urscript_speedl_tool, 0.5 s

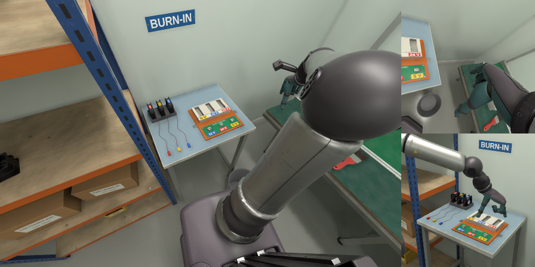R 351 456 522, -4 100 -9, 31 10 95, 72, tips 15 -12 123, 15 105 124, 6 44 75, -10 40 66, -21 39 59. Base. Camera 707, 0 80 59, 100 0 0

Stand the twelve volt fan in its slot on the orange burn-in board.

speedl(in_tool([0.101, 0.133, 0.013, -0.36, 0.19, 0.46]), a=5)
rq_move(65)
set_thumb([0.000, 0.000, 0.000])
set_index([0.000, 0.000, 0.000])
set_middle([0.000, 0.000, 0.000])
set_ring([0.000, 0.000, 0.000])
set_little([0.000, 0.000, 0.000])
set_base([0.000, 0.000, 0.000])
